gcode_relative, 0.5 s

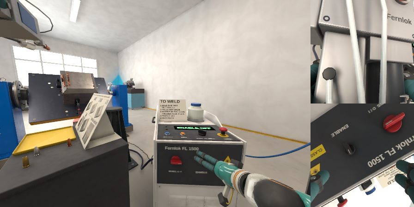R 464 -378 644, 88 -29 -37, 45 77 46, 101, tips 0 -59 146, 12 58 146, -12 58 147. L 448 196 1079, 53 -22 -82, 9 -95 31, 71, tips 0 51 144, 12 -39 146, -12 -36 145. Base. Head -20 8. Camera 181 -31 946, 93 -34 -14, -34 -94 0

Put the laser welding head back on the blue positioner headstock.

T1 G91 G1 X17.6 Y39.4 Z57.9 A16.0 B-1.5 C9.1 S100.6
T2 G91 G1 X0.0 Y0.0 Z0.0 A0.0 B0.0 C0.0 S56.1
